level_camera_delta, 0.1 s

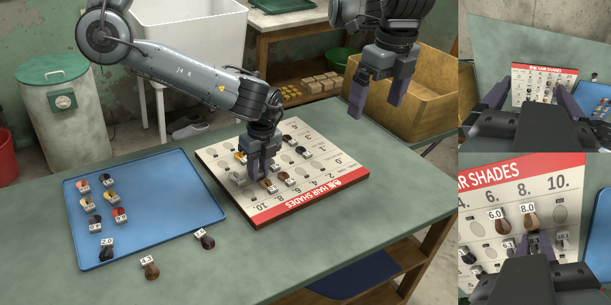R 79 622 699, 0 100 0, -86 0 -51, 23. L 293 379 629, 0 100 0, -90 0 -45, 94. Base. Camera 1461, 1 62 78, 100 -1 0

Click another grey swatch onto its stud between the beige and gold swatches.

R501499500500500501515 L501500500 B500500500
